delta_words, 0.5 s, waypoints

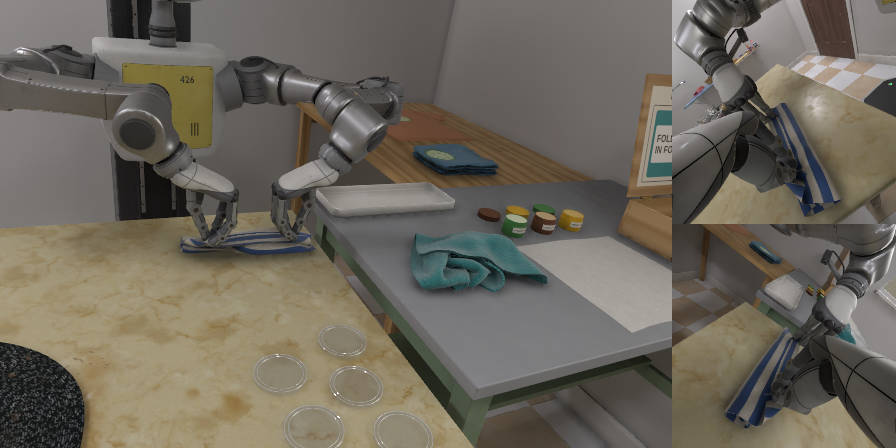R -171 437 805, 0 100 1, 94 0 34, 0, tips 17 42 135, 25 55 136, 6 53 136, -11 51 132. L -32 435 856, 0 100 1, 94 0 34, 0, tips 17 -40 135, 26 -53 135, 6 -53 136, -11 -51 132. Base. Camera 1245, 6 44 90, 99 -13 0

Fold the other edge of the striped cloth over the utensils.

R right 4 down 14 near 10 tipaway 0 open 1t503521492i497489495m500493496r500500500 L right 4 down 15 near 10 tipaway 0t503479492i496511495m499507496r500499500 B500500500
